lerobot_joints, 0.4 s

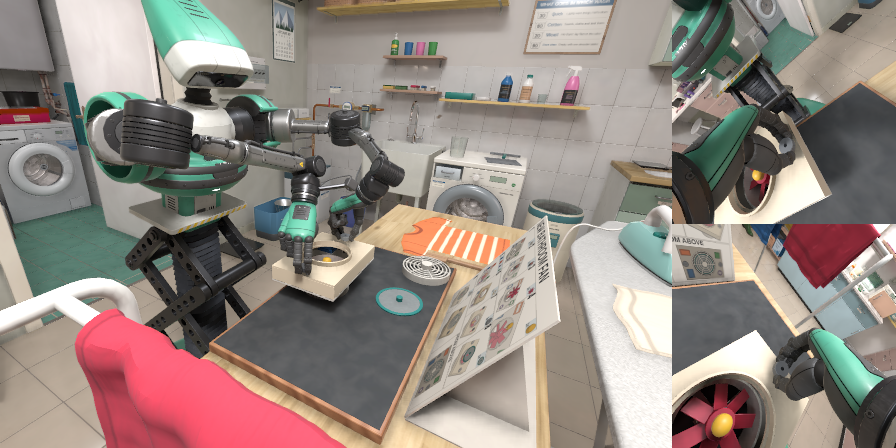R joints 109 23 -109 107 76 -105 149, 456 -93 131, 0 0 -100, 40 -92 0, 17, tips 15 31 123, 24 63 125, 5 63 125, -10 43 56, -22 42 51. L joints 102 23 -105 74 125 -105 -132, 455 105 132, -1 1 -100, 100 -5 -1, 18, tips 15 -30 124, 24 -62 125, 7 -64 126, -10 -43 56, -22 -42 51. Torso joints 235. Base. Camera 813 -636 498, -43 82 -38, 87 48 5
{"right_j1.pos": 108.8, "right_j2.pos": 23.2, "right_j3.pos": -108.8, "right_j4.pos": 107.5, "right_j5.pos": 76.5, "right_j6.pos": -105.2, "right_j7.pos": 148.7, "right_grip.pos": 18, "right_thumb_x.pos": 14.9, "right_thumb_y.pos": 31.2, "right_thumb_z.pos": 123.4, "right_index_x.pos": 23.6, "right_index_y.pos": 63.5, "right_index_z.pos": 125.0, "right_middle_x.pos": 5.3, "right_middle_y.pos": 63.1, "right_middle_z.pos": 124.7, "right_ring_x.pos": -9.9, "right_ring_y.pos": 42.9, "right_ring_z.pos": 55.9, "right_little_x.pos": -21.7, "right_little_y.pos": 42.1, "right_little_z.pos": 50.8, "left_j1.pos": 102.4, "left_j2.pos": 23.3, "left_j3.pos": -104.9, "left_j4.pos": 74.3, "left_j5.pos": 124.8, "left_j6.pos": -104.6, "left_j7.pos": -131.9, "left_grip.pos": 18, "left_thumb_x.pos": 14.8, "left_thumb_y.pos": -30.5, "left_thumb_z.pos": 124.4, "left_index_x.pos": 23.6, "left_index_y.pos": -62.4, "left_index_z.pos": 125.0, "left_middle_x.pos": 7.0, "left_middle_y.pos": -63.8, "left_middle_z.pos": 125.9, "left_ring_x.pos": -10.3, "left_ring_y.pos": -42.6, "left_ring_z.pos": 55.8, "left_little_x.pos": -21.7, "left_little_y.pos": -41.8, "left_little_z.pos": 50.5, "t1.pos": 235.3, "forward.pos": 0.0, "left.pos": 0.0, "turn_left.pos": 0.0}

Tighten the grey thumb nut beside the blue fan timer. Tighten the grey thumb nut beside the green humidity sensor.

{"right_j1.pos": 110.6, "right_j2.pos": 22.6, "right_j3.pos": -110.7, "right_j4.pos": 107.5, "right_j5.pos": 77.9, "right_j6.pos": -103.5, "right_j7.pos": 149.1, "right_grip.pos": 23, "right_thumb_x.pos": 14.9, "right_thumb_y.pos": 28.0, "right_thumb_z.pos": 123.7, "right_index_x.pos": 23.6, "right_index_y.pos": 66.3, "right_index_z.pos": 125.1, "right_middle_x.pos": 6.3, "right_middle_y.pos": 66.3, "right_middle_z.pos": 125.0, "right_ring_x.pos": -10.2, "right_ring_y.pos": 42.4, "right_ring_z.pos": 56.0, "right_little_x.pos": -21.1, "right_little_y.pos": 41.3, "right_little_z.pos": 51.4, "left_j1.pos": 102.3, "left_j2.pos": 23.2, "left_j3.pos": -104.9, "left_j4.pos": 74.2, "left_j5.pos": 124.7, "left_j6.pos": -104.6, "left_j7.pos": -132.0, "left_grip.pos": 22, "left_thumb_x.pos": 14.8, "left_thumb_y.pos": -29.0, "left_thumb_z.pos": 124.5, "left_index_x.pos": 23.8, "left_index_y.pos": -65.2, "left_index_z.pos": 125.1, "left_middle_x.pos": 6.6, "left_middle_y.pos": -66.1, "left_middle_z.pos": 126.2, "left_ring_x.pos": -10.5, "left_ring_y.pos": -42.3, "left_ring_z.pos": 55.9, "left_little_x.pos": -21.3, "left_little_y.pos": -41.8, "left_little_z.pos": 50.4, "t1.pos": 236.5, "forward.pos": 0.0, "left.pos": 0.0, "turn_left.pos": 0.0}
